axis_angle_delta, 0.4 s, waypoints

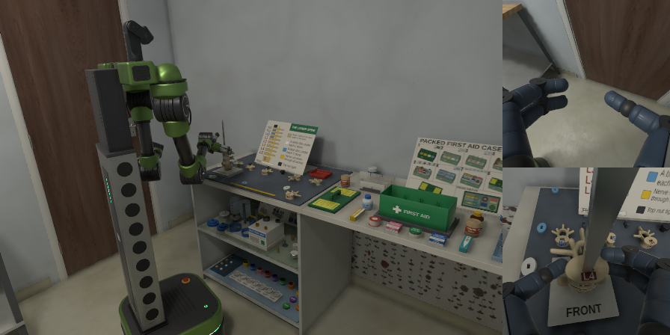R 562 250 938, 83 8 -55, 20 -97 16, 40, tips 0 -30 130, 12 24 129, -12 30 131. L 112 672 862, -65 59 -48, 75 62 -24, 42, tips 0 30 129, 12 -29 131, -12 -29 130. Base. Camera -383 -1523 1507, 50 80 -32, 83 -55 -6

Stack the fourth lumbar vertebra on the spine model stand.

right position: 0.0 0.0 0.0; rotation: 0.26 0.38 0.89 0.1; gripper: 3.7; thumb: 0.0 0.1 0.0; index: 0.0 0.0 0.0; middle: 0.0 -0.1 0.0
left position: 1.9 -0.5 0.2; rotation: -0.15 0.01 -0.99 5.1; gripper: 4.3; thumb: 0.0 0.0 0.0; index: 0.0 0.0 0.0; middle: 0.0 0.0 0.0
base: 0.0 0.0 0.0
